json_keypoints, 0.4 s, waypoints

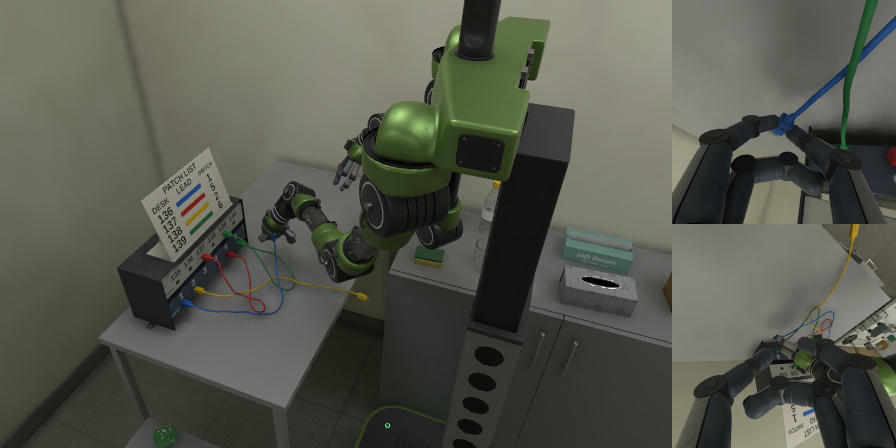R 433 -341 1136, 36 51 -78, -58 78 24, 4, tips 0 -21 146, 12 23 146, -12 -22 97. L 609 -197 976, 40 -39 -83, 46 87 -19, 0, tips 0 10 145, 12 -13 143, -12 22 97. Base. Camera -89 918 1998, 31 -74 -60, -92 -39 0
{"right": {"points": [390.8, -402.5, 1229.7, 440.5, -350.9, 1132.6, 426.3, -332.0, 1138.5], "thumb": [0.0, -20.9, 145.6], "index": [11.5, 22.9, 146.4], "middle": [-11.5, -21.7, 97.3]}, "left": {"points": [561.1, -149.6, 1075.6, 613.4, -187.9, 974.2, 604.2, -205.3, 977.9], "thumb": [0.0, 10.0, 145.0], "index": [11.5, -13.1, 143.2], "middle": [-11.5, 21.5, 97.2]}, "base": [0.0, 0.0, 0.000]}

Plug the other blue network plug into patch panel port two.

{"right": {"points": [389.9, -401.5, 1230.2, 439.6, -350.0, 1133.1, 425.5, -331.1, 1139.0], "thumb": [0.0, -21.5, 145.3], "index": [11.5, 23.2, 146.0], "middle": [-11.5, -21.3, 97.1]}, "left": {"points": [506.7, -105.2, 1126.1, 565.7, -130.3, 1024.1, 560.9, -149.3, 1028.0], "thumb": [0.0, -7.5, 136.4], "index": [11.5, 8.8, 132.1], "middle": [-11.5, 21.5, 97.8]}, "base": [-0.4, 0.2, 0.000]}
